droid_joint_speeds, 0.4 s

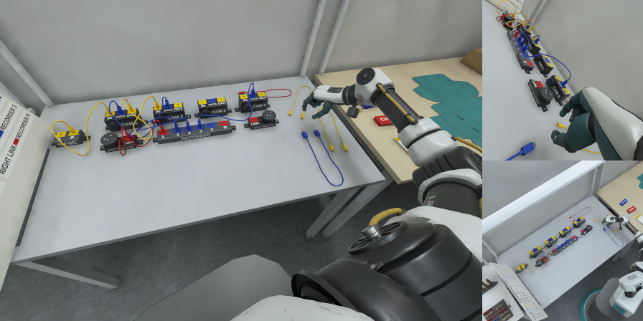R joints 13 69 75 105 -51 -53, 497 -570 898, 30 7 -95, 86 42 31, 16, tips 15 25 125, 15 69 126, 6 44 74, -10 40 66, -21 39 59. Torso joints 311. Base. Head -29 50. Camera 88 -43 1403, 52 -31 -80, -48 -88 3

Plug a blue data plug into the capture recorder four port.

[-0.15, 0.00, 0.02, 0.13, -0.08, -1.30, 0.83, 0.000, 0.000, 0.000, 0.000, 0.000, 0.000, 0.000, 0.000, 0.000, 0.000, 0.000, 0.000, 0.000, 0.000, 0.000, 0.000, 0.000, 0.000, 0.000, 0.00, 0.00]
